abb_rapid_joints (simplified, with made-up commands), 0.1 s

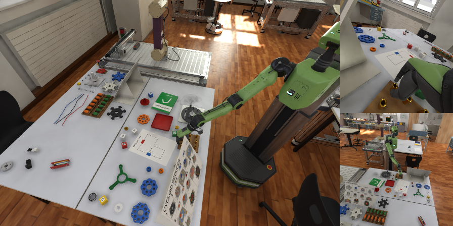R joints 46 8 38 -45 29, 726 -256 768, 10 18 -98, 88 -48 0, 12, tips 15 27 124, 15 66 125, 6 43 74, -10 40 66. Torso joints 686. Base. Camera 1169 218 1789, -38 -55 -74, -84 54 3
MoveAbsJ [45.7,8.3,37.8,-45.3,28.8], v10, fine, tool0;
g_MoveTo 12.3;
Set_thumb [15.0,27.3,124.3];
Set_index [15.1,65.8,125.5];
Set_middle [6.4,43.5,74.4];
Set_ring [-10.2,40.3,65.9];
Set_torso [686.4];
Set_base [0.0,0.0,0.0];

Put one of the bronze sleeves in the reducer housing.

MoveAbsJ [46.1,8.3,36.0,-44.0,28.7], v80, fine, tool0;
g_MoveTo 12.5;
Set_thumb [14.6,27.5,124.3];
Set_index [14.7,66.6,125.7];
Set_middle [6.3,43.4,74.4];
Set_ring [-10.0,40.7,66.4];
Set_base [-0.3,0.0,0.0];
